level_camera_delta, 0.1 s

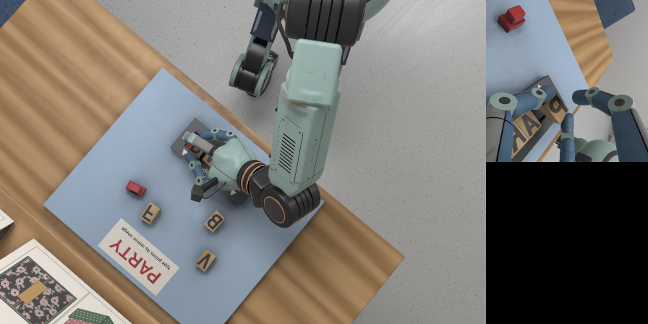R -94 1292 185, -67 59 45, 24 -40 89, 31, tips 0 -27 146, 14 8 143, -23 14 146. Base. Camera 1386, 0 99 12, 100 0 0

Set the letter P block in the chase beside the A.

R505505503500510500485t500506498i500500500m506492497
